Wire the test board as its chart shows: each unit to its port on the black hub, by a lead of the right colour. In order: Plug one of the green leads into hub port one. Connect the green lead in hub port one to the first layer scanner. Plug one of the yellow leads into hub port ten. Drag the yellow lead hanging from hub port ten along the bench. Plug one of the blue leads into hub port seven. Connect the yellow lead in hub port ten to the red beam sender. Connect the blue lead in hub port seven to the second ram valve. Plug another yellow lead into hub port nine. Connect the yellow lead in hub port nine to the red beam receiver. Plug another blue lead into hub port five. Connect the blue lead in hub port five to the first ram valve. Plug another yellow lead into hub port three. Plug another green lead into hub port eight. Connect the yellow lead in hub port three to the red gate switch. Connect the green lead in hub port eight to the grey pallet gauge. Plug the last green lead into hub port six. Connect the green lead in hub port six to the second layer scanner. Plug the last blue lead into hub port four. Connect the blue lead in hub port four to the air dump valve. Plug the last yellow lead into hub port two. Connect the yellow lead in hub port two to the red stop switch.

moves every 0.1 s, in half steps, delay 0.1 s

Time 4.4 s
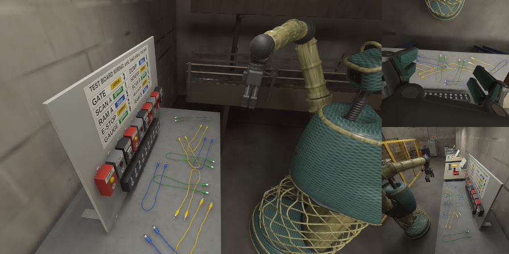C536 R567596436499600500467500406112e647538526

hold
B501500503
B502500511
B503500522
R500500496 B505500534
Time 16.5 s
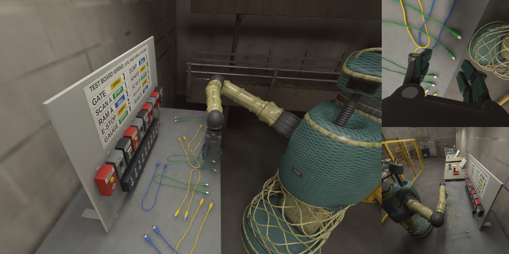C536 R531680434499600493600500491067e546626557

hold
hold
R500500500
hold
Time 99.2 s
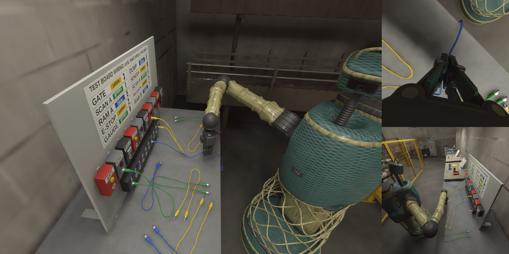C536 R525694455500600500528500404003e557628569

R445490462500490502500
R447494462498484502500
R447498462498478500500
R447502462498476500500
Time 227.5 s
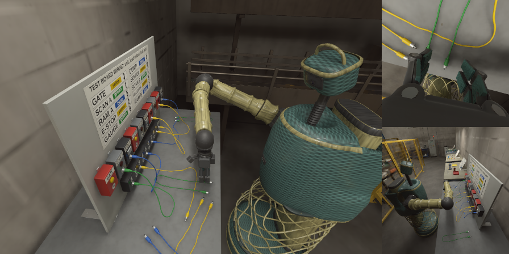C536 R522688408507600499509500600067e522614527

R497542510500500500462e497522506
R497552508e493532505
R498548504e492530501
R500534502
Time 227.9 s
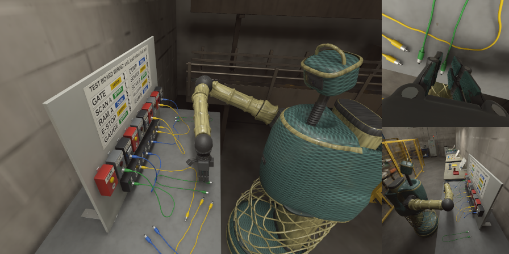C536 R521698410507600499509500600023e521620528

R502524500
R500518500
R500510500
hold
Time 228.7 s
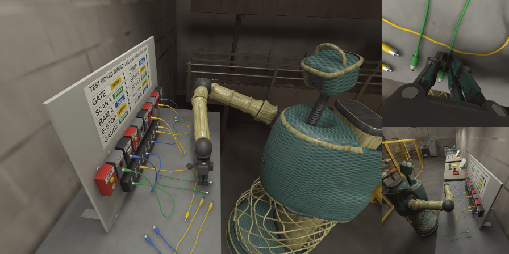C536 R521703410506600499508500600014e521621528

R500504498500500500493
R500504498500500498493
R500502500500500498494
hold
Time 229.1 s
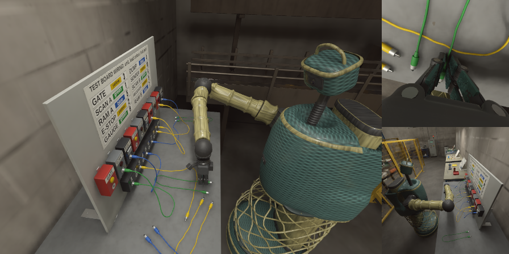C536 R521703410506600499508500600012e521621528

hold
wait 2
R504486500
R510466503e507486505
R523438509e516468514
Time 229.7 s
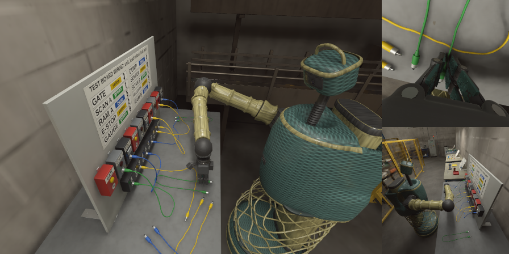C536 R522699410507600499508500600012e521619529

R536416516e522454519
R545402523e530446529
R552398530e536444534
R553396538e543446541
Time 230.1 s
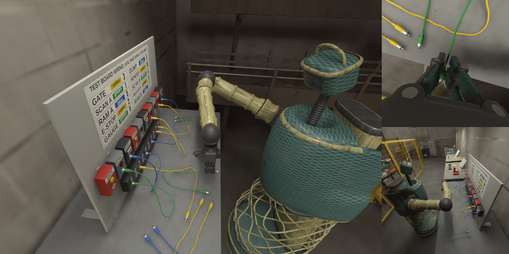C536 R531679415506600499508501600012e528608535

R550396548e550448550
R543400559e556458560
R533408571e561468569
R515420587e566486579
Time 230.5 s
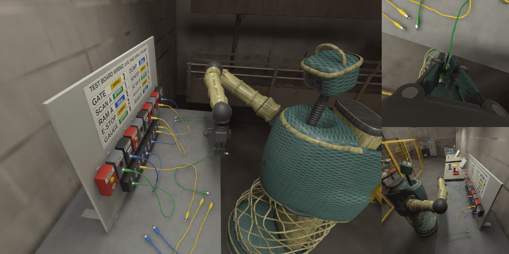C536 R541657428506600499508501600012e541598549

R494436597502504498500e569500586
R468464601504518498500e564512579
R447486593508536499500e554514564
R440504574510554497500e539508542
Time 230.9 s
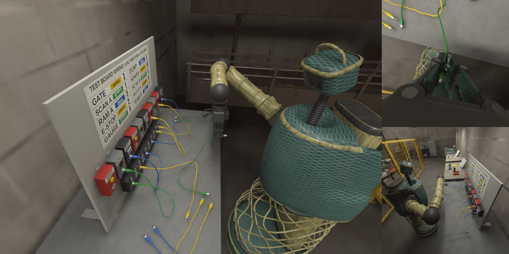C536 R535648450507600499522499598012e555601567

R444512555512566497500e527498525
R449516544512572497500e518496514
R452518536511576495500e513494508
R453520532509576493500e511496507
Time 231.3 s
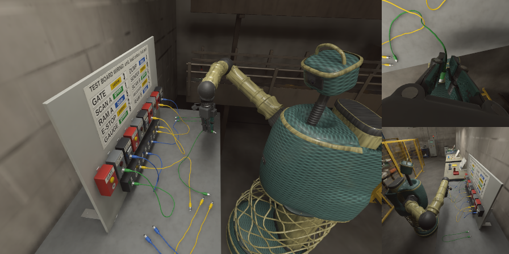C536 R523652460512599502569490572012e559600571

R453520530507574493500e509500507
R453522528505574493500e507502507
R453524526505574491500e507504507
R453524524503574492500e505508507
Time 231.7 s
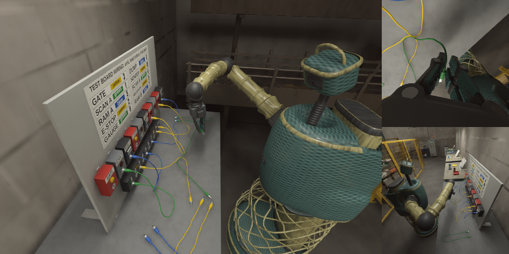C536 R513657467519598497596482522012e561601573

R450524522501574492500e507508509
R450526520499574492500e507508509
R452526518499574490500e510510513
R452526518497574490500e510514515
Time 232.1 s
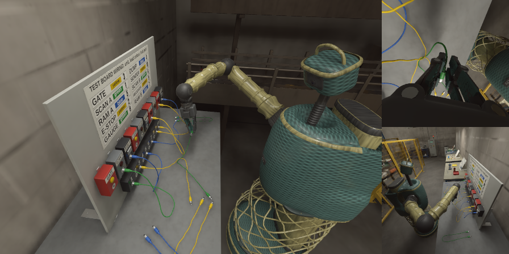C536 R502662471522596485591474467012e562603575

R450526518495574493500e514514518
R450526516493574495500e516512518
R449526514493574495500e516512518
R449528512491574495500e518510518
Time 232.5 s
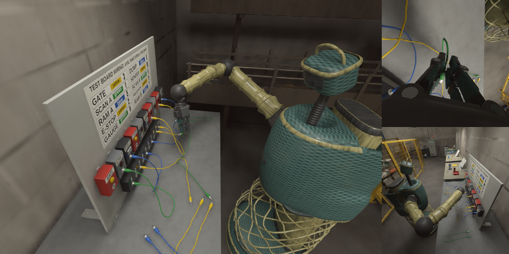C536 R490668475515594470557467425012e565606579

R447530512492574497500e518510518
R441532513492574499500e516506514
R435536514492570501500e509506509
R429540513492556501500
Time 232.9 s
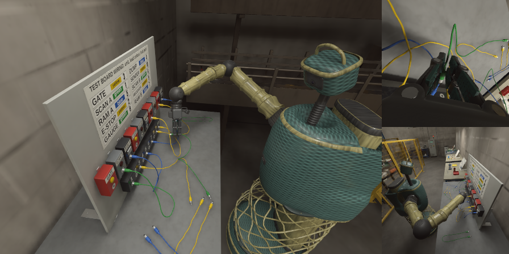C536 R477676478497592460508460408012e567607581

R427542511494540503500
R440536505498520502500
R460522501500506502500
R480510498
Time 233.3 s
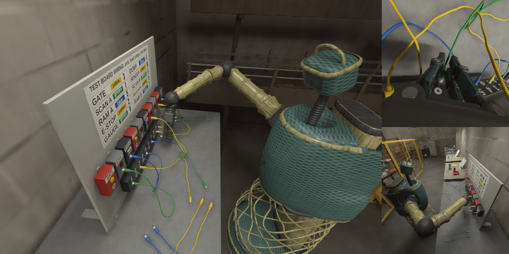C536 R464683480489590459490458410012e562609578

hold
hold
hold
hold
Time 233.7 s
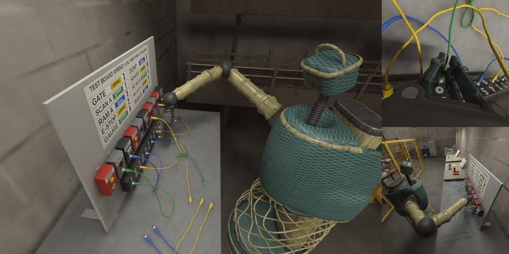C536 R463684480489590459491458410012e562609577

hold
hold
hold
R487494495e492508497
R477488493e485504490
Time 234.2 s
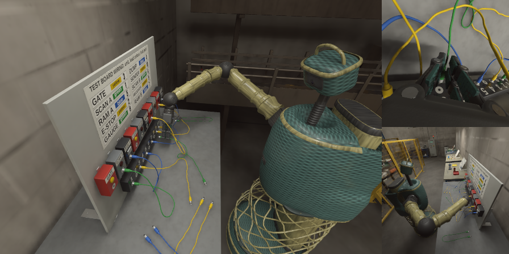C536 R462683480489590459491458410012e561610577

R477492497
R482496498500500502500
R482498500
R482500500
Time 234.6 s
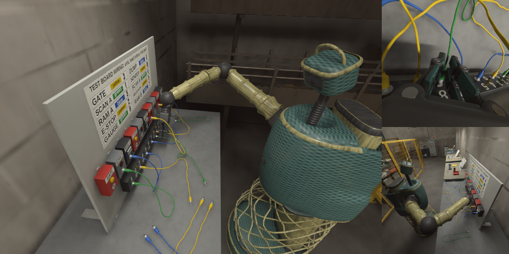C536 R458682479489590459491458410012e558609575

R480500502
R476498503
R482498500
hold
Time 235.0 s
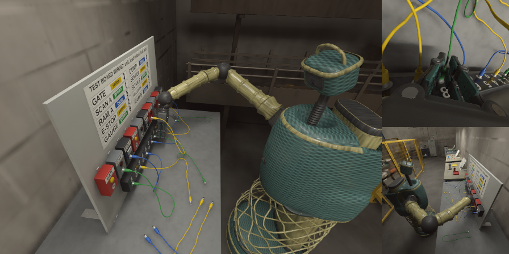C536 R455682480490591459491458410012e556610573

hold
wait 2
R498498500
R502498498
R504498498
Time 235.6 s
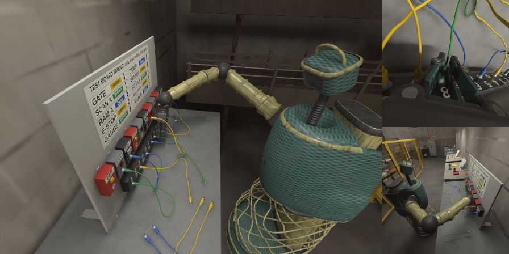C536 R455683480489591459491458410012e557609574

hold
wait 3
R502498498500500500521
hold
hold
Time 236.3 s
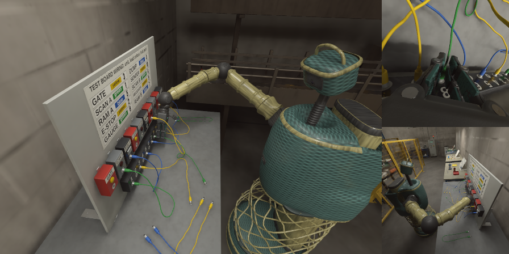C536 R455683480488590459491458410019e557609574

hold
hold
hold
R514486500
R530470498e522492515
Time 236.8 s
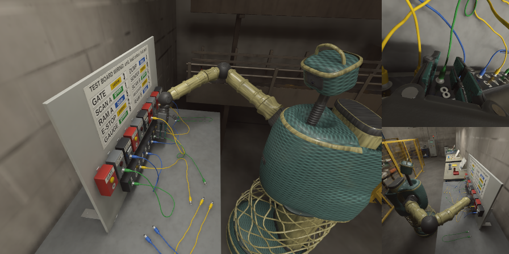C536 R456682480488590459491458410033e558609574

R553450492500498500500e535484522
R574438483500496500500e545472523
R589432471504486500500e540468515
R594430460508474497500e527468505
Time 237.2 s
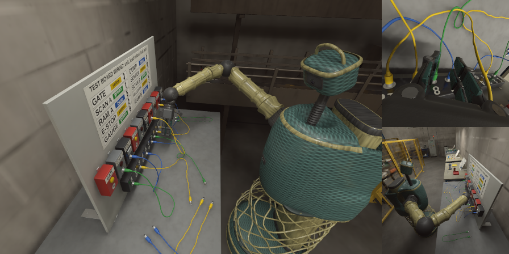C536 R469671477489591459493458409033e567603579

R593436451509458495500e509466489
R588442443514446496500e491466475
R583448436516440498500e478466464
R578454428516438498500e466462452
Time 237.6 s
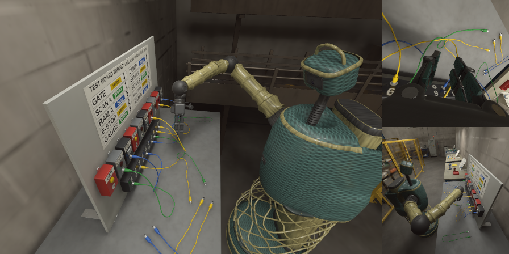C536 R489657466502594466524466409033e566596575

R569464419516436500500e456460439
R560472410514436502500e449460428
R550484399515438504500e440464417
R538498395513438507500e434470405
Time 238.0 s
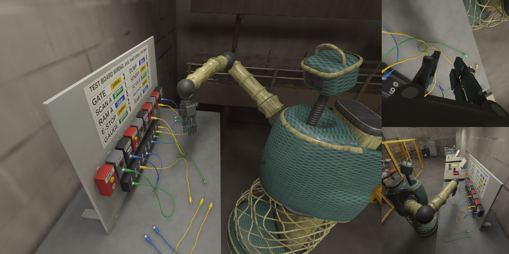C536 R504650448513597481564478427033e556587559

R523516392511438507500e429480398
R509528394511440509500e429490394
R500540397509440511500e431500394
R494550400508440513500e437510397
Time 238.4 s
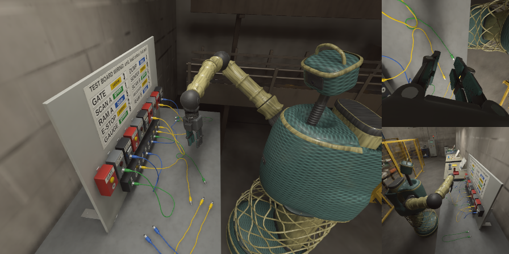C536 R508654424511599497592489463033e540584535

R487562405506444513500e442518402
R481570408504448514500e444526406
R479582410501460510500e449534411
R482590416499476508500e454542417
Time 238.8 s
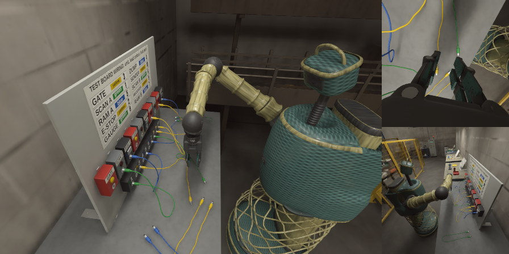C536 R505668403502600505600498504033e528590513

R487592429499488506500e459544430
R493588444498496502500e467542442
R498570466e478534464
R500548484
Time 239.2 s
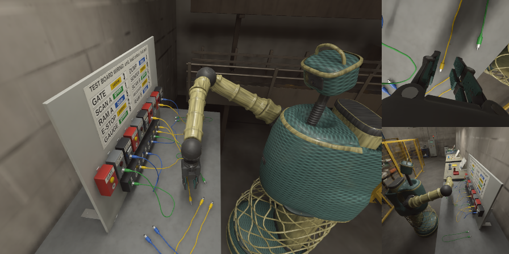C536 R503688388499600506599500513033e520599499

R500524498
hold
hold
hold
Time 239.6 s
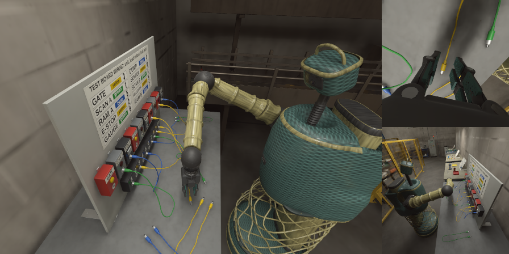C536 R503693387499600505599501512033e520600498

R502518498498498500490
R503536496
R502540498500498500500e489524493
R500536500e492522497
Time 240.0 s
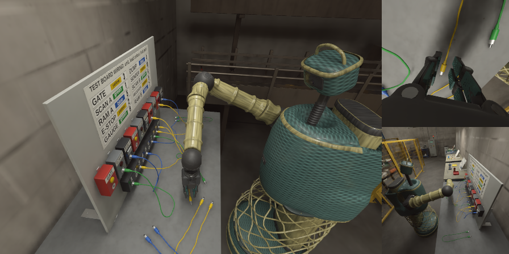C536 R503698387499600504599501513023e518603497

R502528500e494516499
R502518500
R500508500
R500504500
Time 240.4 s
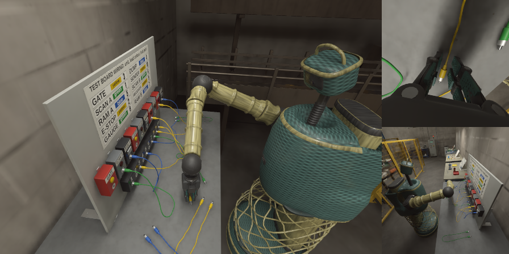C536 R503703387499600504599501514023e517605497

R500504500500500500477
hold
hold
hold
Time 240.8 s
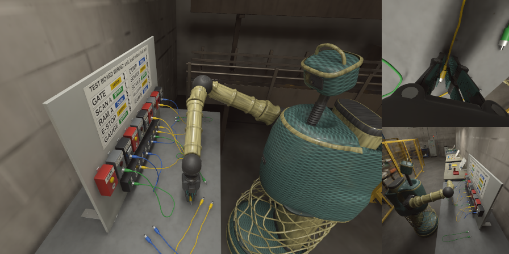C536 R503703387499600504599501514012e517606497

hold
hold
hold
R498484498
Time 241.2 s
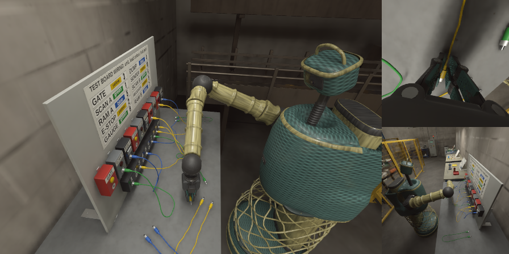C536 R503703387499600504599501514012e517606497

R493464495502502500500
R484434484502508500500e509472491
R474414471500520500500e512466482
R469412463500542500500e516454468
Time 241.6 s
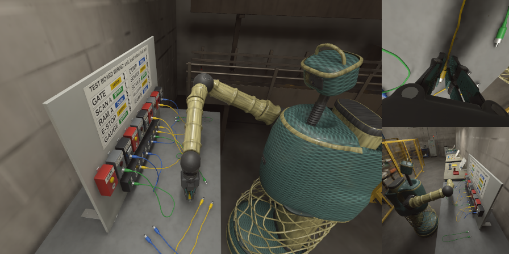C536 R501692384499600504600501509012e519599495

R469420459500560500500e517454458
R467426458500570500500e517458454
R463434458500574500500e516460452
R461438458500574500500e516462450
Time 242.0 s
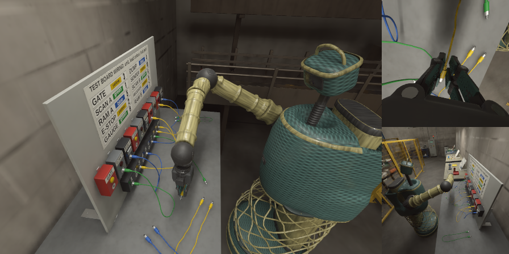C536 R494675375502600504593500463012e523590485

R459440459500574502500e518466449
R453444461500574502500e518470449
R447446464500574500500e518476447
R442448467500574500500e516480446
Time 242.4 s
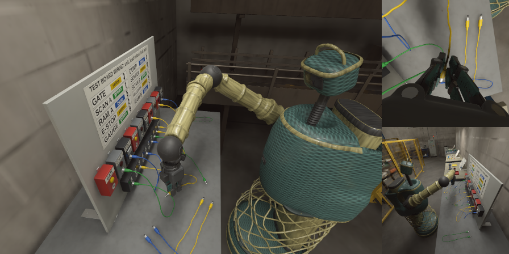C536 R484661367504600503557500418012e527583473

R438454467500572502500e513488444
R428456470500570502500e509496441
R416460474500564502500e504510437
R407466479498544502500e496526434
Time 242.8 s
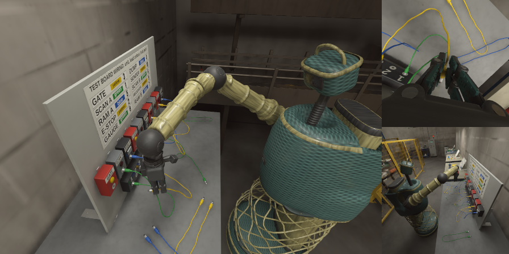C536 R469651360505600500506500400012e529583459

R406476485500522502500e492542434
R425486493500508502500e492540447
R450496500e494530466
R476500503
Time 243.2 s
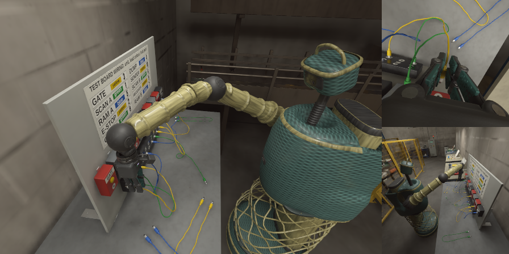C536 R451646357505600499489500401012e527592447

R492500501
hold
hold
hold
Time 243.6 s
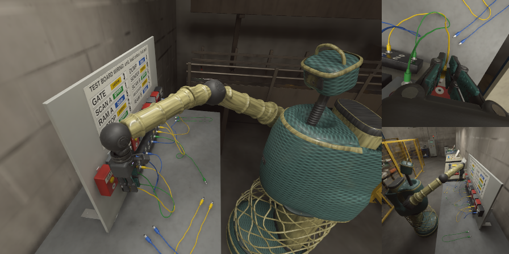C536 R449646357504600499490500401012e527592447

hold
R488496497
R475496493
R475498493
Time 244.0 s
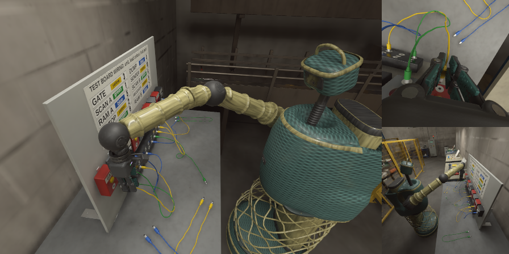C536 R446645357504600499490500401012e527595443

R482502498
R482498502
R482498502
R480500502
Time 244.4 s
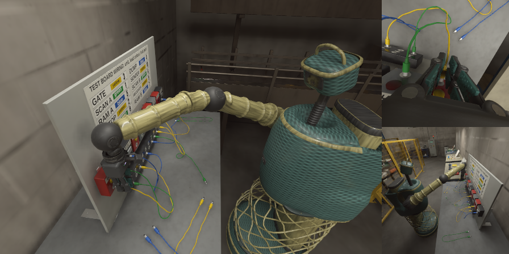C536 R442645357505600499489500401012e526599439

R478500503
R480500502
hold
hold
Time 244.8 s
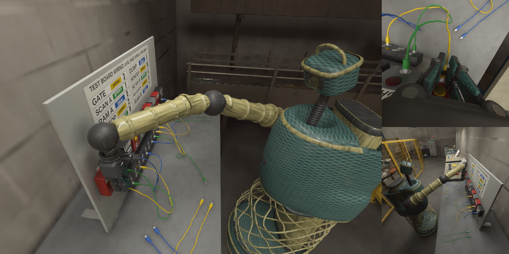C536 R441645357505600500489500401012e526601436

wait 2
R496500500
R502500500
R504500500
hold
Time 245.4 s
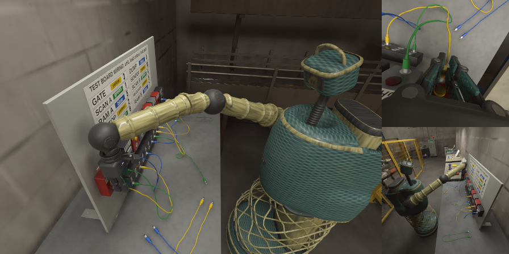C536 R441646357504600499490500401012e526599438

hold
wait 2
R502498502500500500522
hold
hold
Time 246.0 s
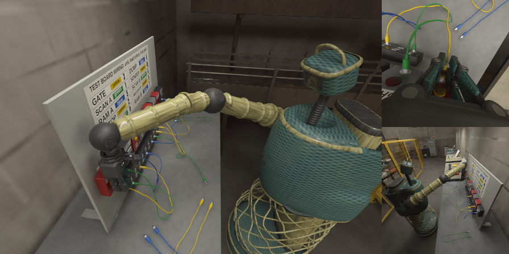C536 R441645357504600499490500401020e526599439

R502500500
hold
hold
hold
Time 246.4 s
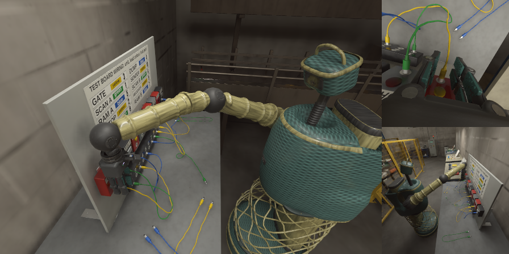C536 R441645357504600499490500401034e526598439

R510486501
R525474505
R555468518500498500500e510442565
R580474533500492500500e512426597
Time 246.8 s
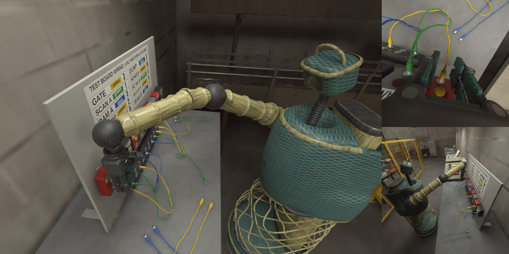C536 R447641358504600500490500400034e528591446

R594490545500474500500e513430611
R599508551500456498500e511446611
R591522551500442498500e506468602
R579530551500434498500e499488591
